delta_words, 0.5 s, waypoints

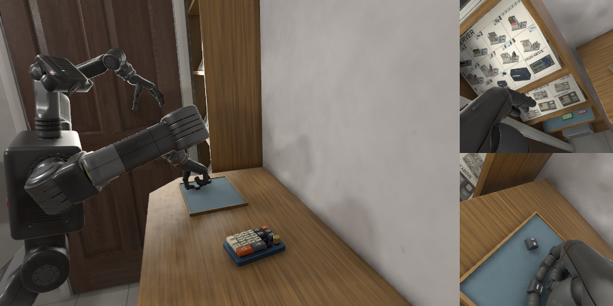R -147 442 1004, 0 100 0, 89 0 46, 9, tips 17 30 106, 18 63 108, 6 43 74, -10 40 66, -21 39 59. L -354 141 1216, 0 100 0, -87 0 -49, 96, tips 15 12 123, 21 -106 124, 4 -106 125, -13 -107 122, -28 -104 102. Base. Camera 451, -1 29 96, 100 5 0

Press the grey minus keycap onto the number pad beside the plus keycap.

R right 0 close 9t501507497i501491497m500500498r500500498l500500498 L right 0 tipaway 0 B500500500
